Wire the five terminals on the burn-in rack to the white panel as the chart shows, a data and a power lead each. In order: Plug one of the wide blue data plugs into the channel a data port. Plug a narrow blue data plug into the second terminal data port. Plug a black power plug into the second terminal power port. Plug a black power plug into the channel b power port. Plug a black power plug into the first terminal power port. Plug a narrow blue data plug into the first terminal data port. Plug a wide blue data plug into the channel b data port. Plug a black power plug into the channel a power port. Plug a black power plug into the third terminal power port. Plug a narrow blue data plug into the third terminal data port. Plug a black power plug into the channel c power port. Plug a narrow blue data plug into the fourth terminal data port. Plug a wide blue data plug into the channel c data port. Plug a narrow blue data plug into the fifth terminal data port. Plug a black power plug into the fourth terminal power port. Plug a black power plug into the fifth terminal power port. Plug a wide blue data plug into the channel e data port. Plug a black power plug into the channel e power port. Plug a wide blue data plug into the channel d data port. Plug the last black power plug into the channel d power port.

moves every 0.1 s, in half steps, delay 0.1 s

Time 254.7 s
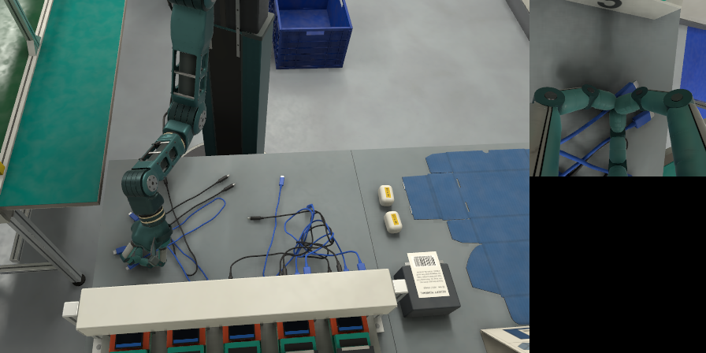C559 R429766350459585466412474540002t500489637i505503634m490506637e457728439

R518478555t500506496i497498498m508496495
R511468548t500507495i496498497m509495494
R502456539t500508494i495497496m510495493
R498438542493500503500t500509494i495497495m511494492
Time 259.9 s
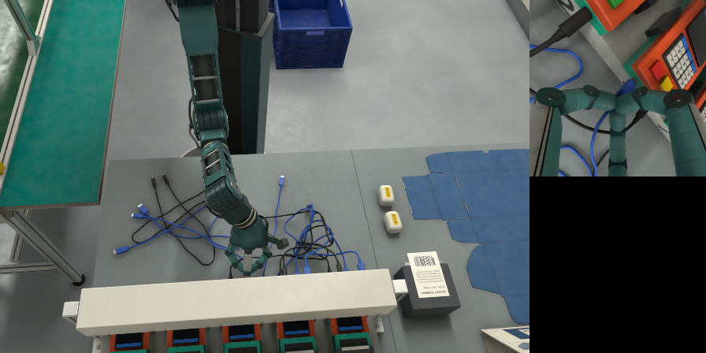C559 R499759337498583444412471461001t500490637i505503635m491505637e472723425

R500498484499500508500
R501500480498500512500
R502498476496500512500
R502498474497500508500
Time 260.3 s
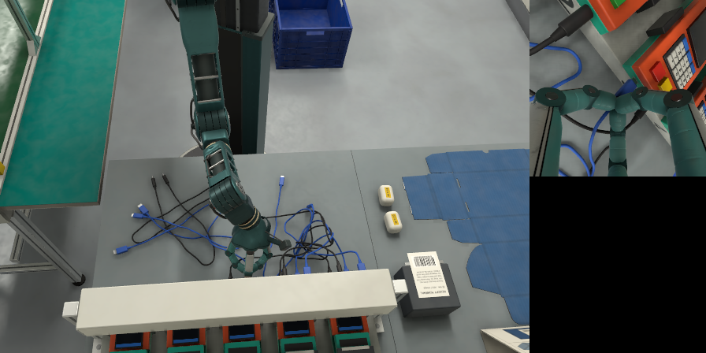C559 R499759336492582444415465461001t500490637i505503634m491505637e474722424

R500500472
R498500471497502491500
R496500473499502482500
R495502481502500476500
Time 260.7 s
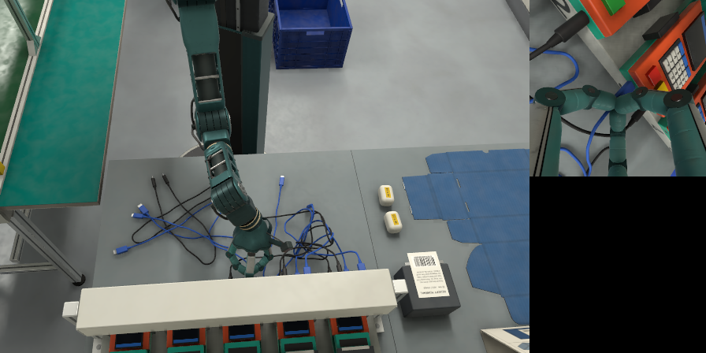C559 R499759335496583444413470461001t500489637i504502634m490506637e473721423

R495498481499500478500
R497498481499502494500
R498500484497502510500
R499500490496502512500
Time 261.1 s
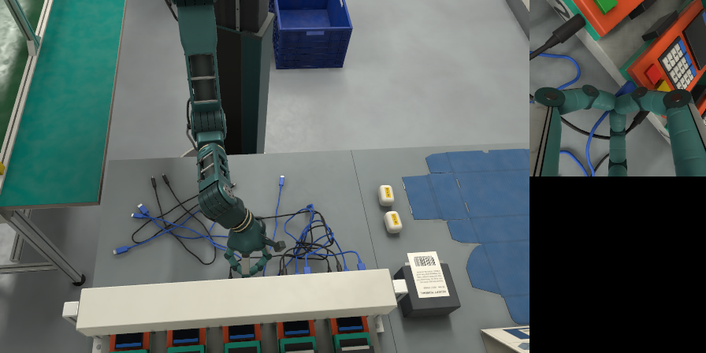C559 R499759335501583444412475461001t500489637i504502634m490506637e472722423

R498500498497502508500
R499500504
R499500510
hold
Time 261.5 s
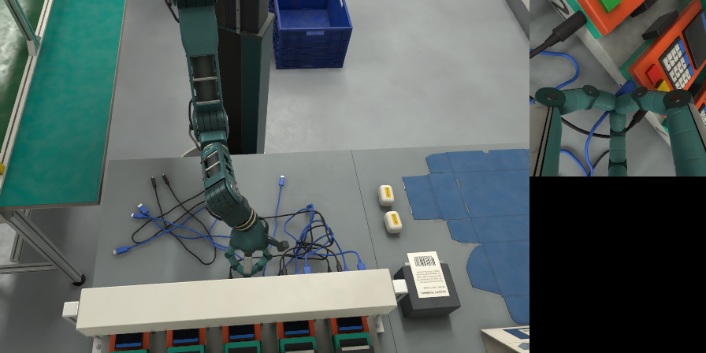C559 R499759336498582443412471462001t500490637i504503635m491505638e472722425

Rm512493490
hold
hold
R499500504t500508494i494496494m510494491
R499498504t500500497i502501498m502499495
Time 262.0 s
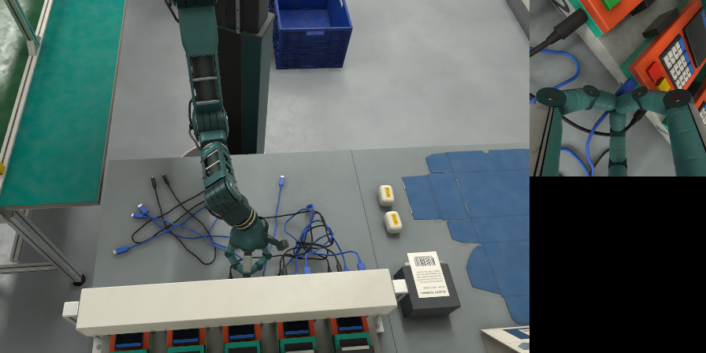C559 R498759336498582443412471462000t500490637i504503635m491505637e472723425

R499492510t500491499i511506501m493504498
R498486516t500488500i514508501m490506499
R499474522i512507503m490506502
R498468524
